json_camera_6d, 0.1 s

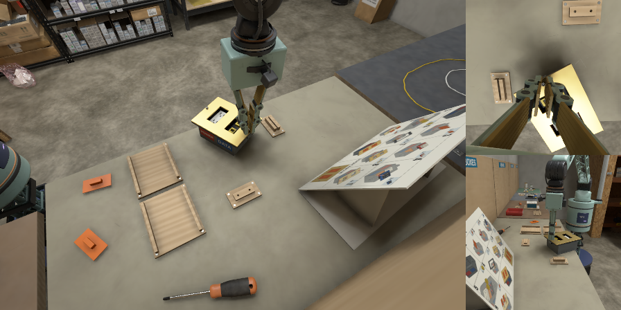R 45 -87 638, 2 58 82, -95 25 -16, 7. Base. Camera 570, -1 -57 -82
{"arm": {"position": [0.045, -0.087, 0.638], "rotation": [0.298, 0.776, -0.557, -0.954, 0.252, -0.159], "gripper": 0.007}, "base": [0.000, 0.000, 0.000]}

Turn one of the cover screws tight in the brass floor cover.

{"arm": {"position": [0.045, -0.087, 0.638], "rotation": [-0.055, 0.814, -0.578, -0.998, -0.036, 0.045], "gripper": 0.000}, "base": [0.000, 0.000, 0.000]}
